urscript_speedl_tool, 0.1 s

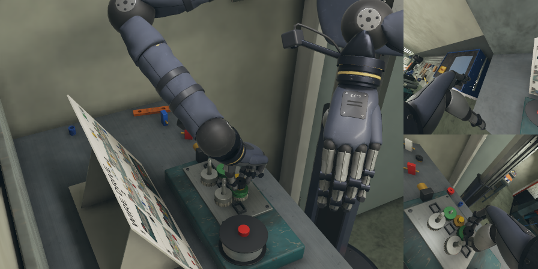R 89 764 797, 0 100 0, 68 0 73, 20, tips 15 29 124, 24 63 126, 6 64 125, -10 42 56, -22 42 51. L 194 501 539, 0 100 0, 26 0 97, 96, tips 15 12 123, 21 -106 124, 4 -106 125, -13 -107 122, -28 -104 102. Camera 1739, 0 62 78, 100 0 0

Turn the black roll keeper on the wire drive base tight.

speedl(in_tool([0.005, -0.003, 0.001, -0.01, 0.01, -0.15]), a=5) # right
rq_move(239) # right
set_thumb([-0.020, -0.090, 0.030]) # right
set_index([0.020, 0.050, 0.020]) # right
set_middle([0.000, 0.030, 0.020]) # right
set_ring([0.014, -0.013, 0.012]) # right
set_little([-0.003, -0.011, 0.013]) # right
speedl(in_tool([0.000, 0.000, 0.000, 0.00, 0.00, 0.00]), a=5) # left
rq_move(0) # left
set_thumb([0.000, 0.000, 0.000]) # left
set_index([0.000, 0.000, 0.000]) # left
set_middle([0.000, 0.000, 0.000]) # left
set_ring([0.000, 0.000, 0.000]) # left
set_little([0.000, 0.000, 0.000]) # left
